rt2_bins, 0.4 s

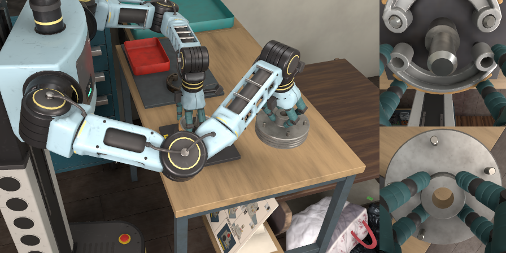R 615 -59 206, 26 26 -93, 71 -71 0, 23, tips 19 -19 130, 19 20 130, -19 20 130, -19 -20 130. L 382 56 88, -3 -1 -100, 22 -98 0, 92, tips 20 53 131, 19 -55 132, -19 -45 133, -19 43 133. Base. Camera 297 -893 887, 7 76 -65, 100 -7 2

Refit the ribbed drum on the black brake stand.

0 128 128 128 128 128 128 238 128 128 128 128 128 128 128 128 128 128 128 128 128 128 123 128 128 128 78 128 128 128 128 128 128 128 128 128 128 128 128 128 128 128
